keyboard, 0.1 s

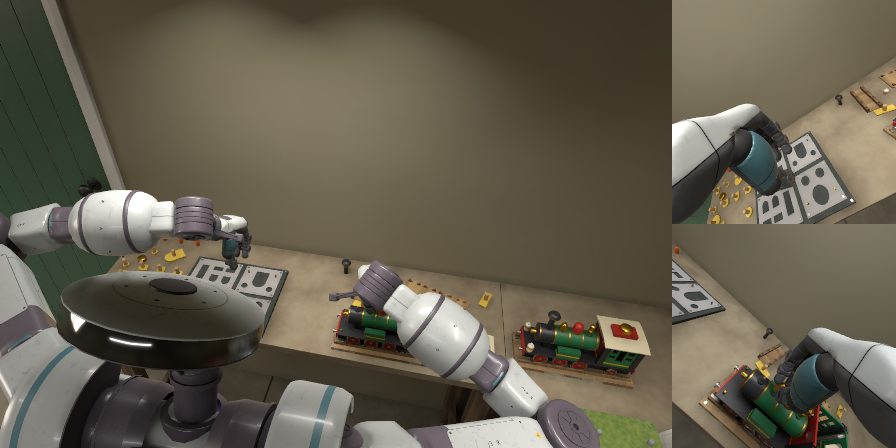R 98 951 808, 9 99 8, 3 -8 100, 5, tips 21 44 153, 34 68 155, 10 70 155. L -256 859 883, 0 100 0, -22 0 -98, 26, tips 21 -34 153, 34 -81 155, 9 -81 154. Base. Camera 1115, 0 64 77, 100 -1 0

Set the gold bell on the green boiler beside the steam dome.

R> f2 x5 L> x1
